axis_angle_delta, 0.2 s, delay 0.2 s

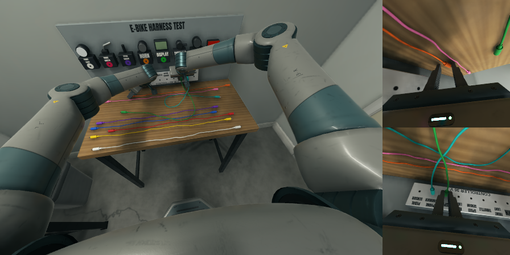R 868 -75 86, 69 0 -73, -1 100 0, 12. L 842 254 20, 34 62 -71, -87 48 0, 34. Base. Camera 125 -13 556, 59 -10 -80, -17 -99 0

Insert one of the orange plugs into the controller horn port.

right position: 1.2 -0.1 0.1; rotation: 0.18 -0.98 0.01 1.5; gripper: 0.0
left position: 0.3 0.1 -0.5; rotation: -0.37 0.93 -0.06 0.1
base: 0.0 0.0 0.0
